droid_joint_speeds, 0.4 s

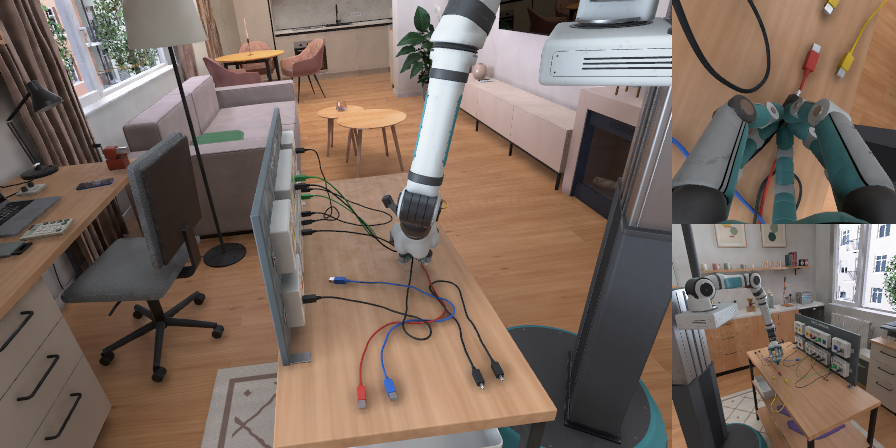R joints -58 80 84 138 -48 91, 382 287 857, 24 -56 -79, -97 -14 -19, 9, tips 0 -13 145, 10 -3 145, 7 10 145, -7 11 146, -12 -5 146. Torso joints 943. Base. Camera 108 1088 1410, 45 -75 -48, -88 -47 -9

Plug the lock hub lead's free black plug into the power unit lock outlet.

[-0.06, -0.07, -0.01, 0.09, -0.07, -0.05, 1.00, 0.000, 0.000, 0.000, 0.000, 0.000, 0.000, 0.000, 0.000, 0.000, 0.000, 0.000, 0.000, 0.000, 0.000, 0.000, 0.000, 0.000, 0.000, 0.000]
